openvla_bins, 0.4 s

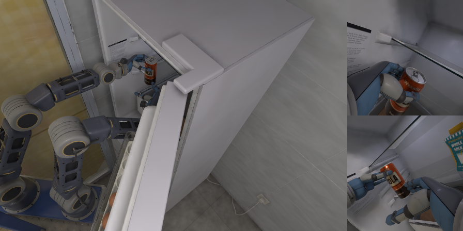R -131 -122 1031, -65 -60 46, 76 -49 43, 81, tips 12 -7 104, 18 86 105, 3 87 105, -10 87 103. L -113 -236 1032, 93 16 33, 5 83 -56, 51, tips 12 -8 105, 18 -72 105, 3 -72 105, -11 -71 102. Camera 1230, 10 -56 -82

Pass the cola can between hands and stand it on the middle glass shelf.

128 128 128 128 128 128 255 128 128 128 128 128 128 128 128 128 128 128 128 172 107 159 129 122 120 116 129 128 128 128 128 128 128 128 128 128 128 128
